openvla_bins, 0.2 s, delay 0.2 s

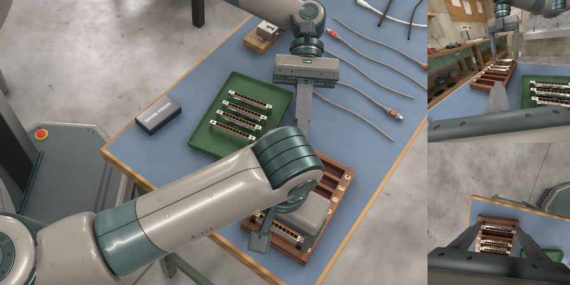R 109 144 744, 9 46 88, -83 -45 32, 99. L 173 -11 861, -11 96 -27, -99 -10 7, 0. Camera 745, 0 -56 -83

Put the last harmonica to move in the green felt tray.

118 106 133 128 124 124 175 128 128 128 128 128 128 1
